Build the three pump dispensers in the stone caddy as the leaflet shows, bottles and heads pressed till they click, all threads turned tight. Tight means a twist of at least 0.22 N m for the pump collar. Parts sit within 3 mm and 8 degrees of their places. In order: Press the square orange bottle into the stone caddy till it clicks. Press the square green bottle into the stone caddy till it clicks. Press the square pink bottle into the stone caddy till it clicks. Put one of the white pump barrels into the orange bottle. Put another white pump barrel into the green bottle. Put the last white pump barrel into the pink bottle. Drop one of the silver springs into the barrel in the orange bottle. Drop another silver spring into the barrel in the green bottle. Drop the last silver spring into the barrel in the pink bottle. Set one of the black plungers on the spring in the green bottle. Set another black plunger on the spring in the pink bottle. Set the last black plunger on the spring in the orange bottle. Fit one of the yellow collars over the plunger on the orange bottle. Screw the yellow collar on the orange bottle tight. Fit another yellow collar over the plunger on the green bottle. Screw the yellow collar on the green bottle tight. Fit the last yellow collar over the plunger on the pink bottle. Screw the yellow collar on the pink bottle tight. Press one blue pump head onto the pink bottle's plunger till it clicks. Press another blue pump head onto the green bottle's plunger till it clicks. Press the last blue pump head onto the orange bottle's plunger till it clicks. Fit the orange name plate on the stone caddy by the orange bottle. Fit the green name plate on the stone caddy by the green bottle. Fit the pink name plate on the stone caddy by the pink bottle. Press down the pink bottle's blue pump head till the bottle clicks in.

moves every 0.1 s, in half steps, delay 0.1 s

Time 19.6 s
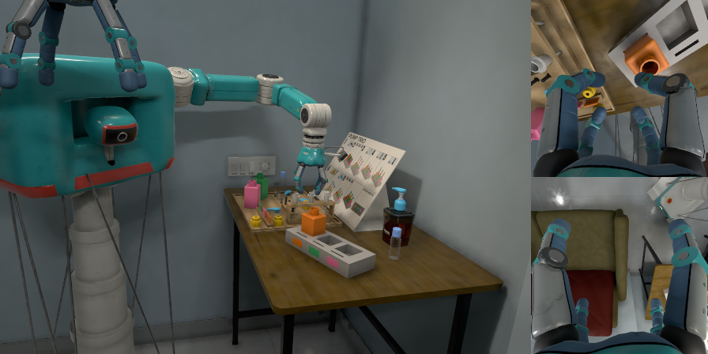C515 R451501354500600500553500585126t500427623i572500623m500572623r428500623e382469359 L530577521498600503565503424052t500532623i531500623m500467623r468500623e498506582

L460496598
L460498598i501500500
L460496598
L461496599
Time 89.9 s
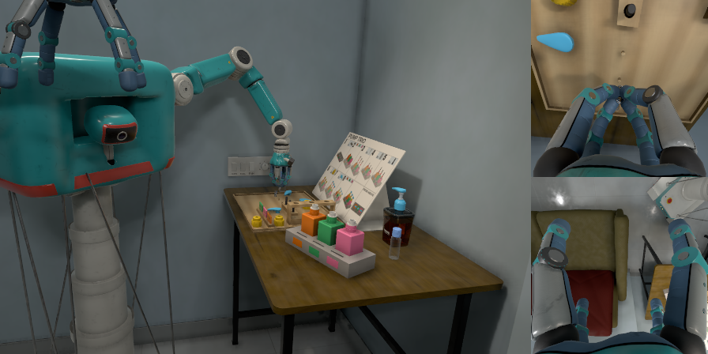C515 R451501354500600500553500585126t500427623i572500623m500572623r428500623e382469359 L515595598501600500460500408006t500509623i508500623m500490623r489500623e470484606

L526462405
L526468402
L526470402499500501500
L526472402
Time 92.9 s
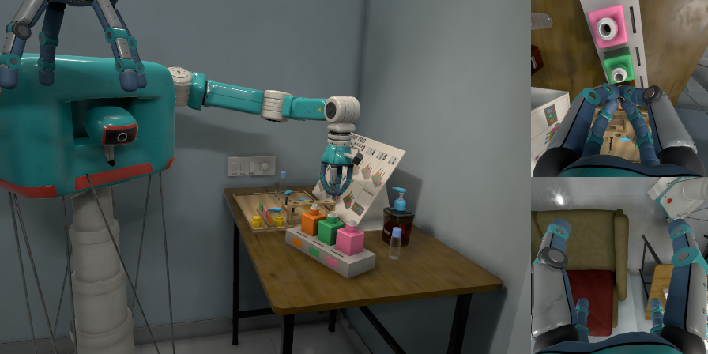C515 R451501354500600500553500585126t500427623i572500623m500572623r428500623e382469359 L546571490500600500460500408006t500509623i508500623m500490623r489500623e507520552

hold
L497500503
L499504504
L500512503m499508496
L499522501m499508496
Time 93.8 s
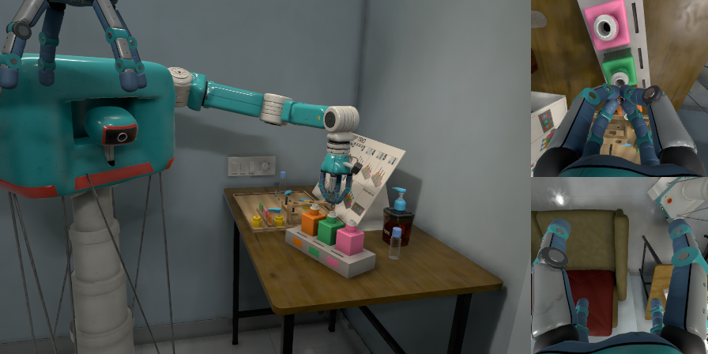C515 R451501354500600500553500585126t500427623i572500623m500572623r428500623e382469359 L547579491500600500460500408006t500509623i508500623m500490623r489500623e507524551

L497516500m499508496
L499514499m499508496
L500508500m499508496
L500502500m499508496
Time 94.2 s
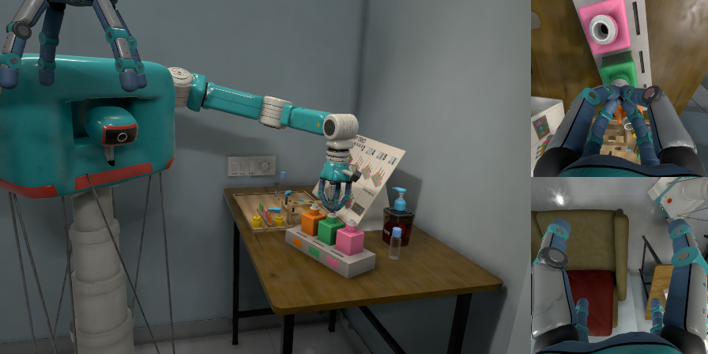C515 R451501354500600500553500585126t500427623i572500623m500572623r428500623e382469359 L546583490500600500460500408006t500509623i508500623m500490623r489500623e506525551

Lm499508496
Lm499508496
Lt500496498i494500497m499506497r507500497
Lt500499499i498500499m500502499r502500499
L499498501t500501500i501500500m500499500r499500500
L499496501t500502500i502500500m500498500r498500500
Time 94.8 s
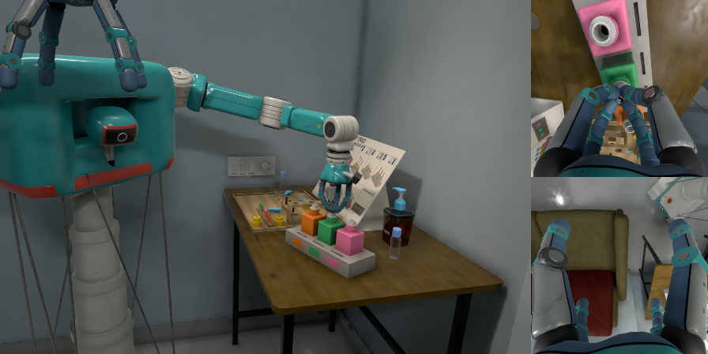C515 R451501354500600500553500585126t500427623i572500623m500572623r428500623e382469359 L547583490500600500460500408007t500510623i509500624m500489623r488500623e506525551

L499490501t500503500i503500500m500497500r497500500
L497472503t500504500i504500500m500496500r496500500
L494456509500498500500t500511500i513500500m500489500r489500500
L486454540500494500500t500512500i514500500m500489500
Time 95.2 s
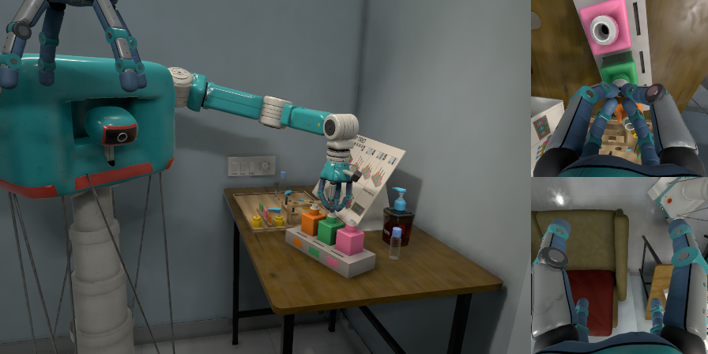C515 R451501354500600500553500585126t500427623i572500623m500572623r428500623e382469359 L546580491500600500460500408015t500514623i512500624m500486623r485500623e507523552

L477464575500490500500m500491500
L471486598500490500500
L468504601500490500500
L468512601500488500500
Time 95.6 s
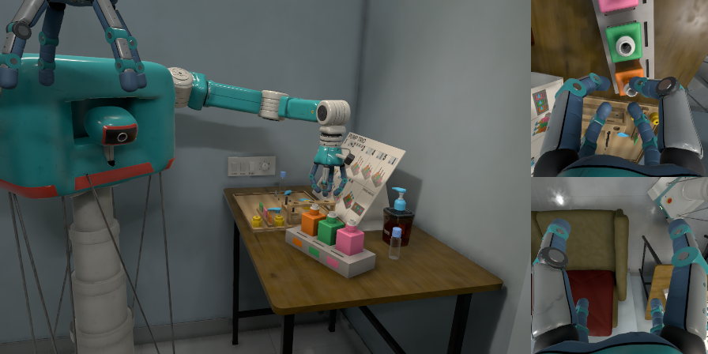C515 R451501354500600500553500585126t500427623i572500623m500572623r428500623e382469359 L542575507501600500467500406035t500525623i525500624m500476623r476500623e502519572

L470514602500488503500
L470514602500488503500
L470514602500488500500
L470514602500488500500
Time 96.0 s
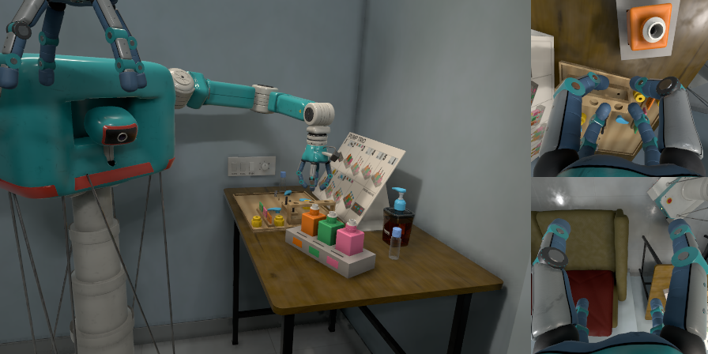C515 R451501354500600500553500585126t500427623i572500623m500572623r428500623e382469359 L535578530500600500476500403036t500525623i525500624m500475623r476500623e492513591

L471514601500488500500
L470514602500488500500
L470514602500488500500
L471514603500488500500
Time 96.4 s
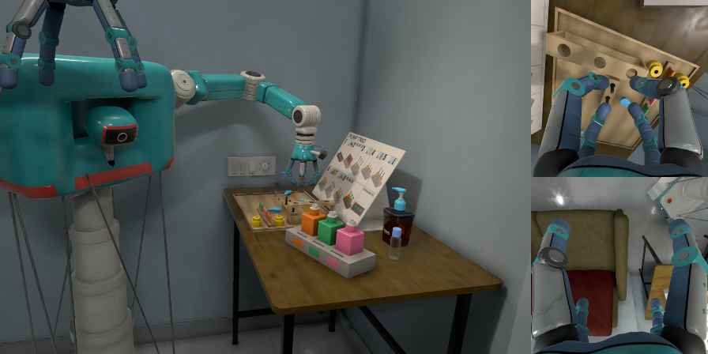C515 R451501354500600500553500585126t500427623i572500623m500572623r428500623e382469359 L529582553500600500485500401036t500525623i525500624m500475623r476500623e480501603

L471514603500488500500
L470514602501490499500
L470514602501490499500
L470514602500488500500
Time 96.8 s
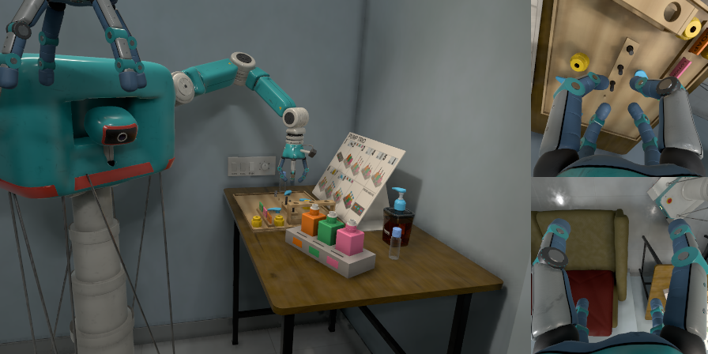C515 R451501354500600500553500585126t500427623i572500623m500572623r428500623e382469359 L522586575500600500493500400036t500525623i525500624m500475623r476500623e472486606

L471514603500488500500
L471514603500488500500
L471514601500488500500
L474522595500488500500
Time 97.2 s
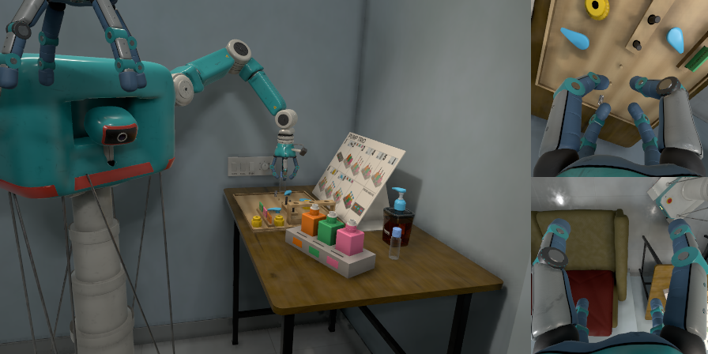C515 R451501354500600500553500585126t500427623i572500623m500572623r428500623e382469359 L516590598500600500502500400036t500525623i525500624m500475623r476500623e469480605

L477530584500490500500
L482534558500494500500
L489530531
L496518510
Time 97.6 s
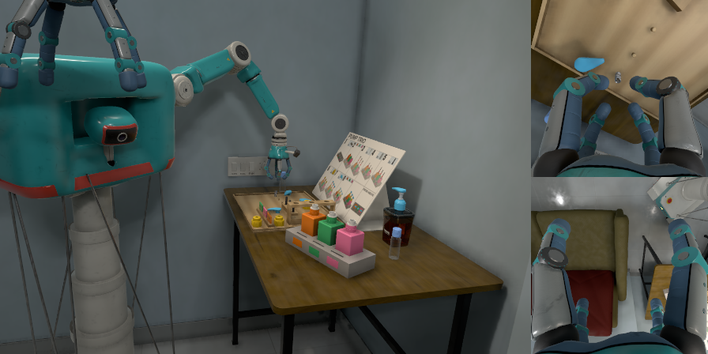C515 R451501354500600500553500585126t500427623i572500623m500572623r428500623e382469359 L511596614500600500509500400036t500525623i525500624m500475623r476500623e469484607

hold
hold
hold
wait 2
L500498500
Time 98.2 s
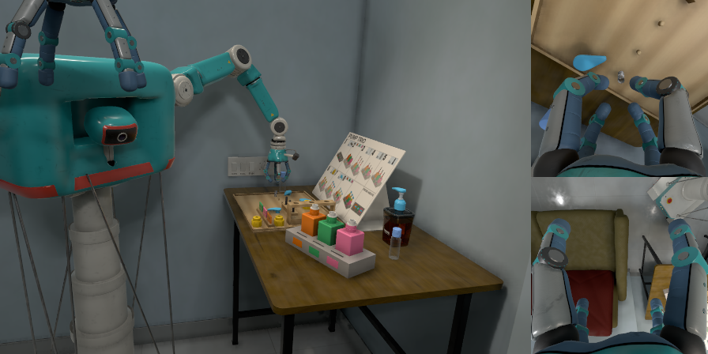C515 R451501354500600500553500585126t500427623i572500623m500572623r428500623e382469359 L511598614500600500509500400036t500525623i525500624m500475623r476500623e469485607

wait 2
L499514499t500496500i494500500m500504500r505500500
L496530499t500495500m500505500r506500500
L496540501t500495500i494500500m500505500
L496542501t500495500i493500499m500505500r506500500
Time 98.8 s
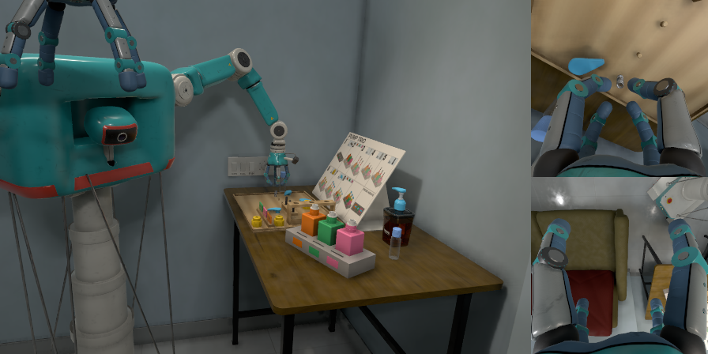C515 R451501354500600500553500585126t500427623i572500623m500572623r428500623e382469359 L511604614500600500509500400028t500520623i520500624m500479623r480500623e470490608

L499532501t500495500i493500499m500505500r506500500
L499522501t500495500i494500500m500505500r506500500
L500510500t500495500i495500500m500506500r506500500
Lt500495500i495500500m500506500r506500500
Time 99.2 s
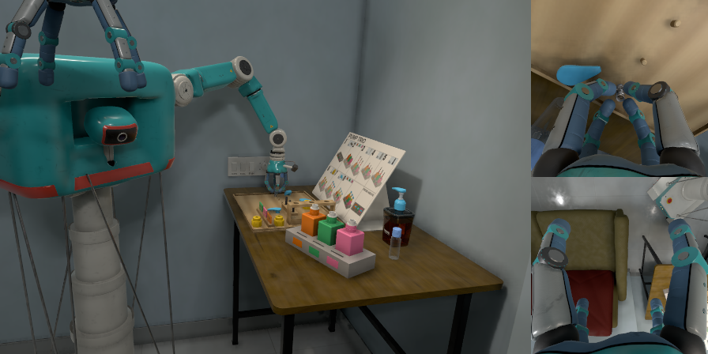C515 R451501354500600500553500585126t500427623i572500623m500572623r428500623e382469359 L511610614500600500509500400016t500514623i513500624m500485624r487500624e471495609

Lt500495500i494500500m500506500r506500500
Lt500495500i494500500m500506500r507500500
Lt500495500i499500499m500506499r502500499
Lt500498499i495500498m500504498r506500497
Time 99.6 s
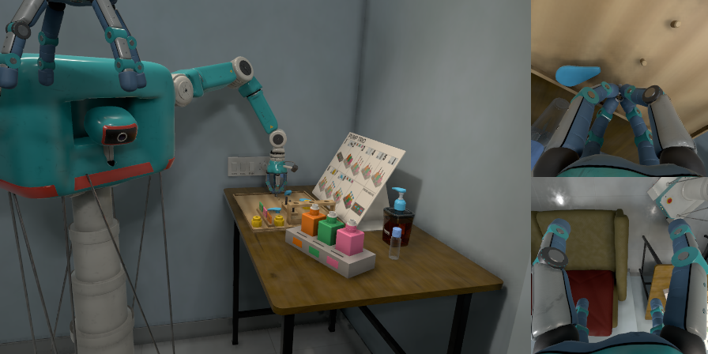C515 R451501354500600500553500585126t500427623i572500623m500572623r428500623e382469359 L511610614500600500509500400007t500510624i510500625m500489625r490500625e471495609

Lt500495496i490500494m500509494r511500493
Lt500494495i488500494m500510494r512500493
Lt500494496i489500494m500509495r511500494
Li490500495m500508496
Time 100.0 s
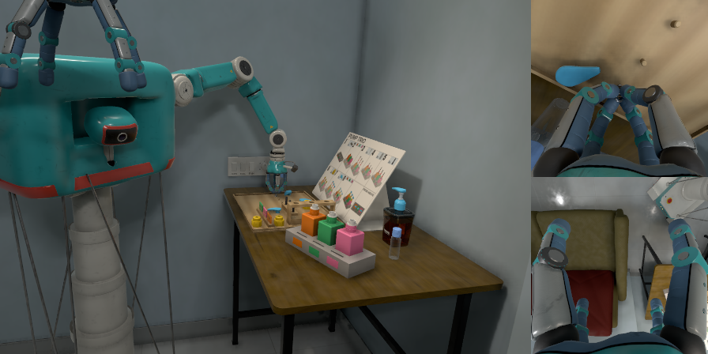C515 R451501354500600500553500585126t500427623i572500623m500572623r428500623e382469359 L511610614500600500509500400006t500510623i510500624m500491623r491500624e471495609

hold
hold
L499476501
L499452499
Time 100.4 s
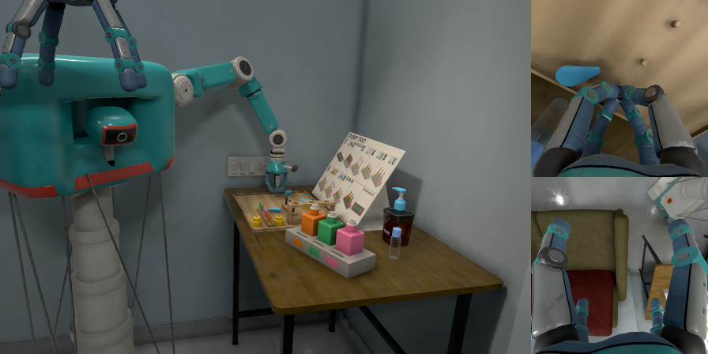C515 R451501354500600500553500585126t500427623i572500623m500572623r428500623e382469359 L511608614500600500508500400006t500510623i510500624m500490623r491500624e471493609

L503428486
L507418470
L518430442500498500500
L526450416
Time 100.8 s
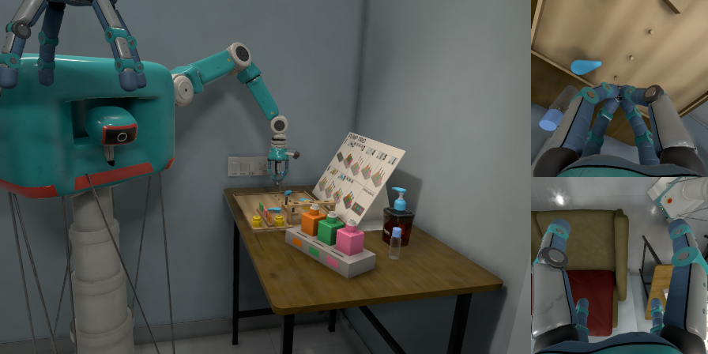C515 R451501354500600500553500585126t500427623i572500623m500572623r428500623e382469359 L513593607500600500509500400006t500510623i510500624m500490623r491500624e469481605

L530466404
L532474399
L532476399
L533476401
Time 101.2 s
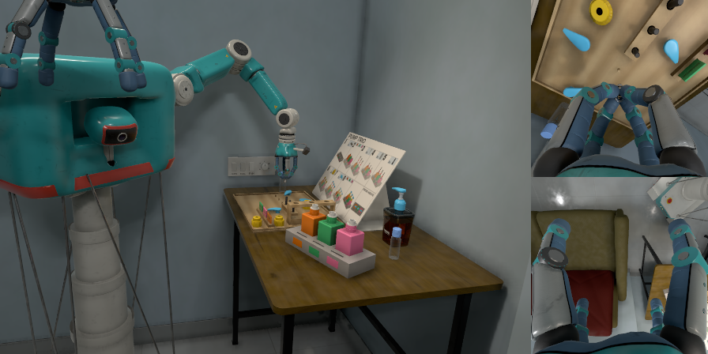C515 R451501354500600500553500585126t500427623i572500623m500572623r428500623e382469359 L520586585500600500509500400006t500510623i510500624m500490623r491500624e470483605

L533476401499500501500
L532476399
L532476399
L532476399
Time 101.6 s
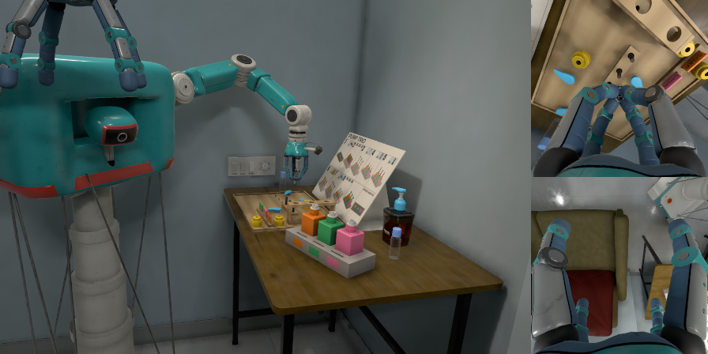C515 R451501354500600500553500585126t500427623i572500623m500572623r428500623e382469359 L528581562500600500509500400006t500510623i510500624m500490623r491500624e477497605

L532474399e552566464
L532476402e556556451
L532476402
L530476398
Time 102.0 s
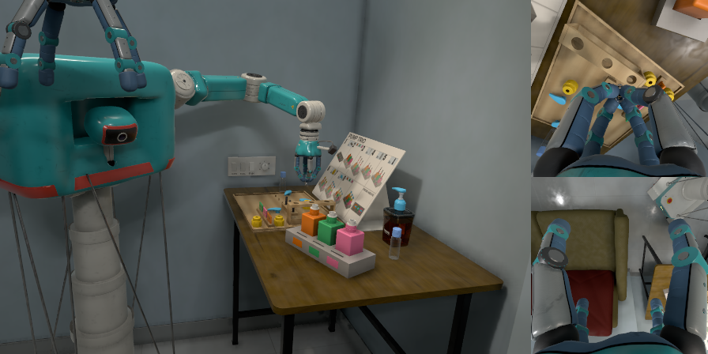C515 R451501354500600500553500585126t500427623i572500623m500572623r428500623e382469359 L535577540500600500509500400006t500510623i510500624m500490623r491500624e489511595

L533474398
L532476402
L532476402
L532474399t500495498i489501495r510501495
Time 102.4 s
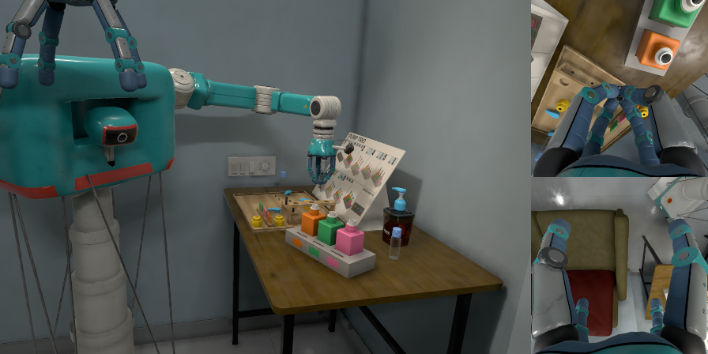C515 R451501354500600500553500585126t500427623i572500623m500572623r428500623e382469359 L543571517500600500510500400006t500510623i510500624m500490623r491500624e500518576

L533474398
L532474399
L532476399
L533478401i489501494m501508496r510501495
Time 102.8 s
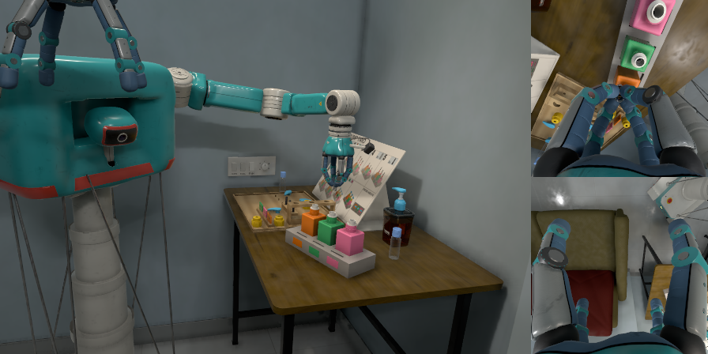C515 R451501354500600500553500585126t500427623i572500623m500572623r428500623e382469359 L550567494500600500510500400006t500510623i509500624m500490623r491500624e507518553

L532492405
L526510419
L517524449
L507530479i490501494r511501495
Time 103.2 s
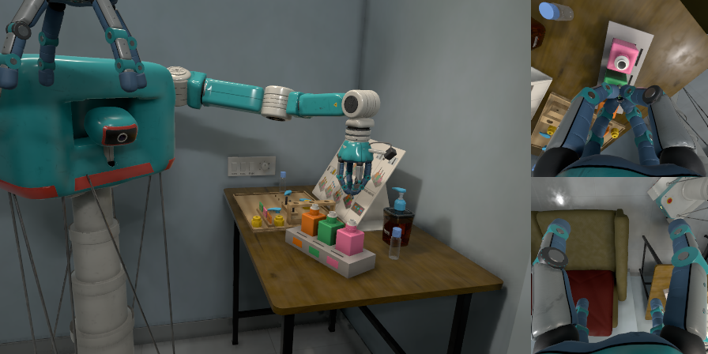C515 R451501354500600500553500585126t500427623i572500623m500572623r428500623e382469359 L556569477500600501509501400006t500510623i509500624m500490623r490500624e507517531

L503520497i490501494r511501495
L499506501i490501494r511501494
L499498501500500500500i490501495r511501494
Li490501495r511501494
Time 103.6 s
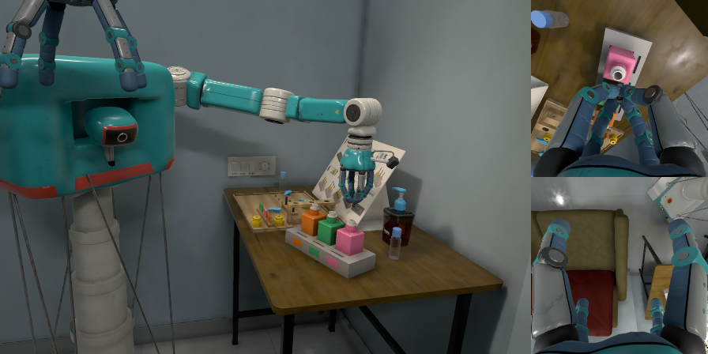C515 R451501354500600500553500585126t500427623i572500623m500572623r428500623e382469359 L556572476500600500509500400006t500510623i509500623m500490623r491500624e507518530

Li489501495r510501495
Li489501495r510501495
Li489501494r510501494
L497496503t500494497i489501494r510501494
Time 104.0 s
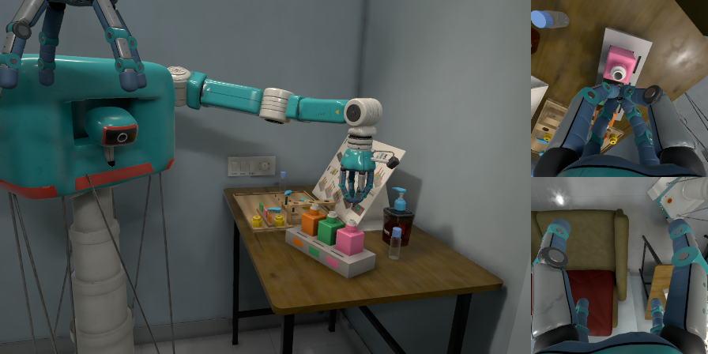C515 R451501354500600500553500585126t500427623i572500623m500572623r428500623e382469359 L556572476500600500509500400006t500510623i509500624m500490623r491500624e507518529

Li489501494r511501494
Li490501494r511501495
Li490501494r511501495
Li490501495r511502495
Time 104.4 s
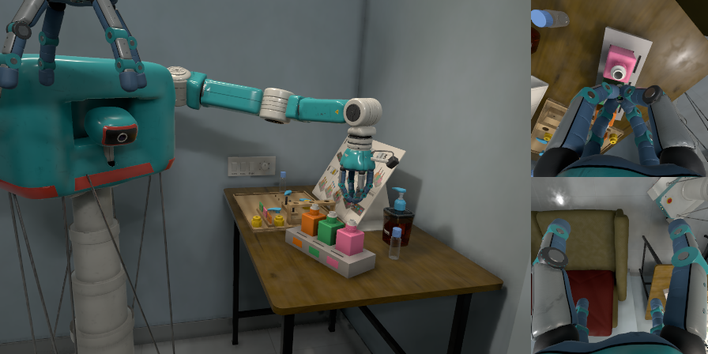C515 R451501354500600500553500585126t500427623i572500623m500572623r428500623e382469359 L556571476500600500509500400006t500510623i509500623m500490623r490500624e507518530

Li490502495r511502495
L500498503i490502495r511502494
L501500504499500501500i489502494r511502494
L501508504i489502494r511502494
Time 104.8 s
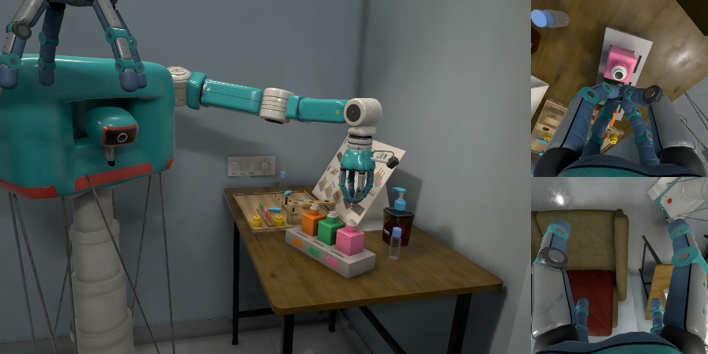C515 R451501354500600500553500585126t500427623i572500623m500572623r428500623e382469359 L557572477500600500509500400006t500510623i510500624m500490623r491500624e507518530

L499518501i489502494r510502494
L499526501i489502495r510502495
L499528501i490502495r511502495
L499526501i490502495r511502495
